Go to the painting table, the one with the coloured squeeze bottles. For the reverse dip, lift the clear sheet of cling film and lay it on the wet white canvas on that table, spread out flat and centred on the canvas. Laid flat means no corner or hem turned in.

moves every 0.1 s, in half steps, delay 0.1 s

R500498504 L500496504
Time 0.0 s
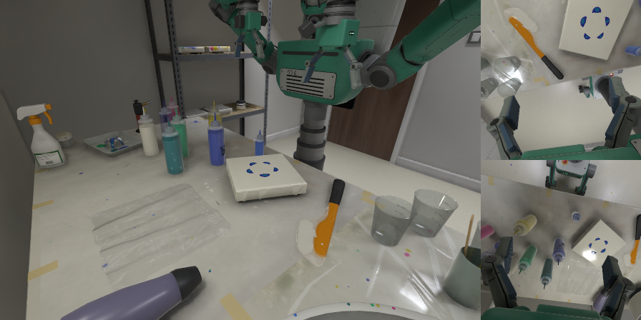C526 R508508473500600500559500419116e483457555 L553520394500600500441500581116e638463395

B502503500
B508512501
B517525502
B525536504
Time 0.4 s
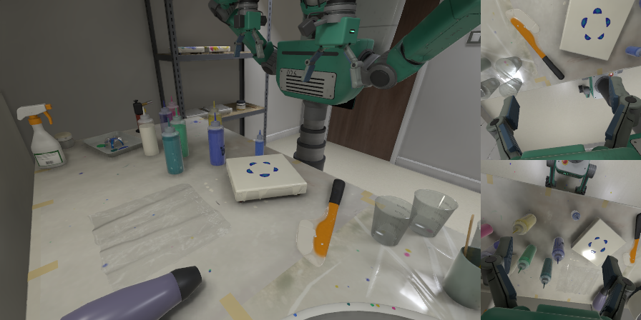C526 R507508470500600499559499419116e483457549 L552519391500600499441501581116e638463389

L507506484 B530545504
R511498486 B533549505
B534550505
B533547505
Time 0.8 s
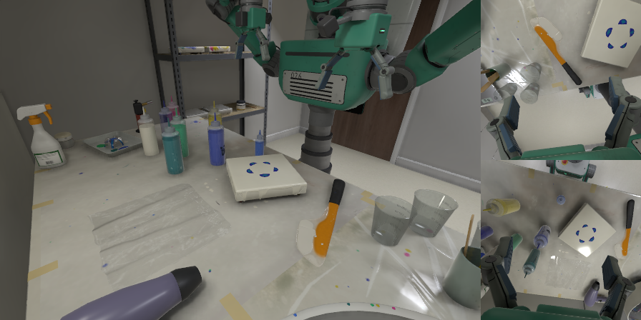C526 R510508444500600500560500420116e485457528 L556520366500600500440500580116e641464371

B529541504
B523532503
B515521502
B507510501
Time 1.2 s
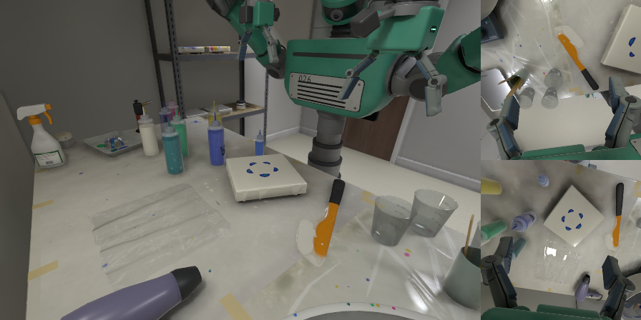C526 R512508421500600501561501421116e484457504 L559521343500600501439499579116e643463348

hold
hold
hold
hold
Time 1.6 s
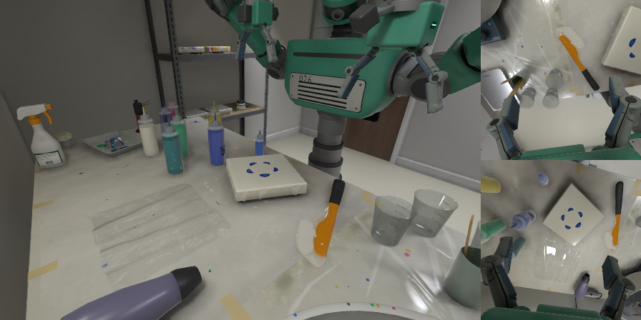C526 R510508424500600500561500421116e484457505 L557519346500600500439500580116e642462348

hold
hold
hold
hold
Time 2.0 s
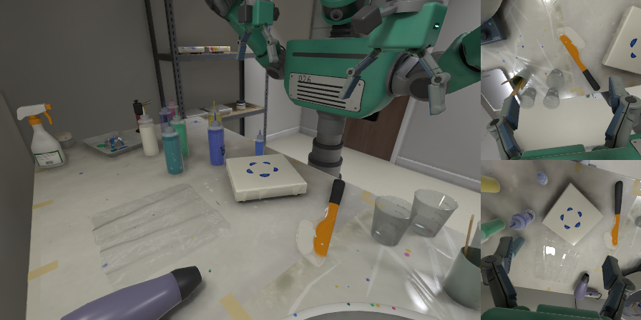C526 R511508422500600500561500421116e485457503 L558520344500600500439500579116e643463347

hold
R488500500500506500474 L486498507500506500474 B500500500
R474504493500512500467 L470502509500512500467
R449512480500522500500 L444506510500522500500
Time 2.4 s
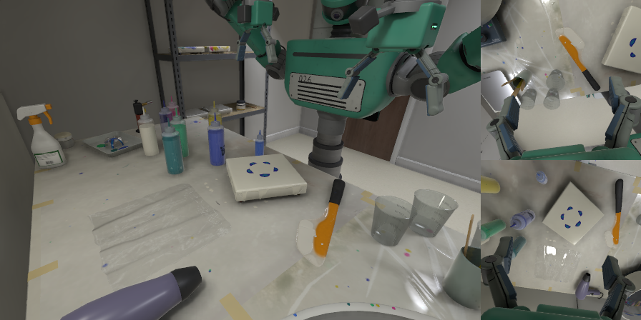C526 R509508421500600500557500418116e484458502 L556520344500600500443500582116e640463347

R429520471500532500460 L422512513500532500460
R419526469498536500464 L411516518498536500473
R419530469498536500478 L411518518498538500490e410510500
R425532471498538500500 L413520518500538502500e412520500
